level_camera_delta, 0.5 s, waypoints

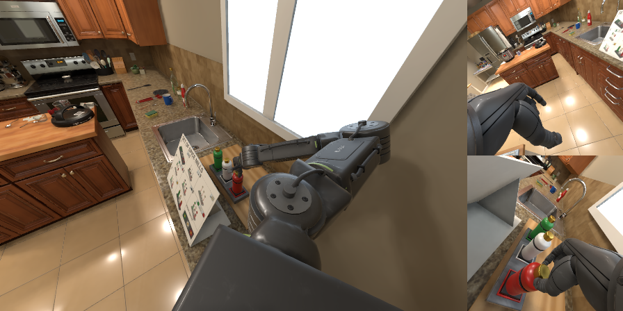R 20 526 473, 0 100 0, -33 0 95, 13, tips 13 22 104, 13 57 105, 5 38 53, -8 34 47, -18 35 43. L -486 367 -240, 18 97 18, 71 0 -71, 37, tips 12 -5 104, 13 -73 106, 5 -37 62, -9 -34 55, -18 -33 50. Base. Head -65 42. Camera 1620, 0 67 75, 100 0 0

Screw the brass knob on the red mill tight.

R501499500500422501502t500499500i500500500m500500500r500500500l500500500 L501500500500500500501t500501500i500499500m499501500r500500500l500500500 B500500500
